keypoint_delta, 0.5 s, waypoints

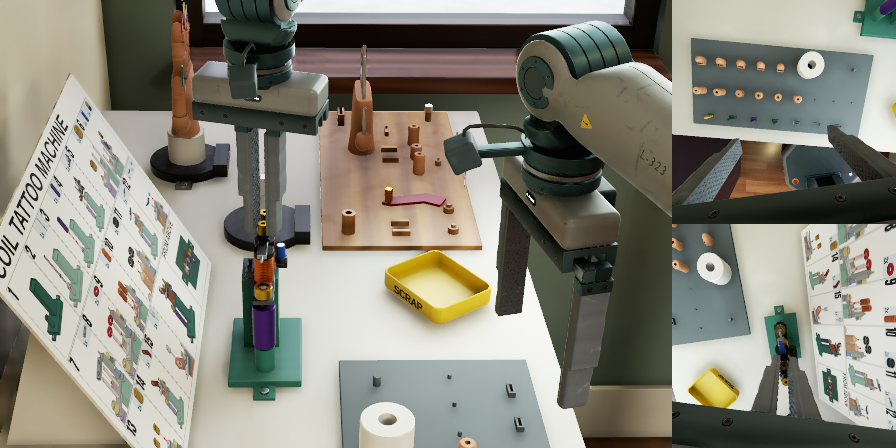R -70 595 1029, 0 100 0, -97 0 26, 12. L 188 589 804, 0 100 0, -26 0 97, 128. Base. Camera 767, 1 50 86, 100 -1 0

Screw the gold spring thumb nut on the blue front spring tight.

R500500500505500506494500495 L500500500 B500500500
